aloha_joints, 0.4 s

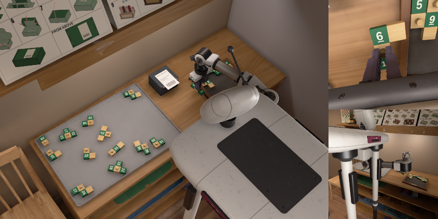R joints 97 98 -85 111 -80 92 13, 587 -299 85, 0 1 -100, 3 -100 -1, 10. Torso joints 557. Base. Camera -222 616 1593, 44 -37 -82, -62 -78 3
[1.696, 1.714, -1.483, 1.938, -1.394, 1.601, 0.219, 0.10, 0.557, 0.000, 0.000, 0.000]

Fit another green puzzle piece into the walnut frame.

[1.667, 1.698, -1.511, 1.666, -1.431, 1.616, 0.057, 0.00, 0.557, 0.000, 0.000, 0.000]
